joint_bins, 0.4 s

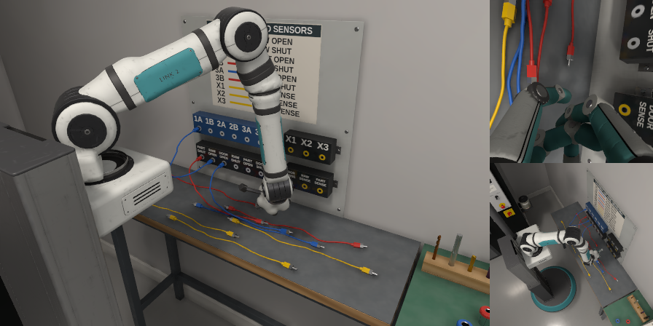R joints 34 61 111 -76 -45 82, 559 -132 966, 60 42 -69, 72 -66 23, 21, tips 0 -14 145, -14 4 120, 15 22 108, -8 12 147, 20 7 92. Torso joints 933. Base. Camera -322 -642 1646, 73 51 -46, 56 -83 -4

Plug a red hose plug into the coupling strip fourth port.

119 129 113 66 120 148 34 128 128 128 128 128 128 128 128 128 128 128 128 128 128 128 128 128 128 128
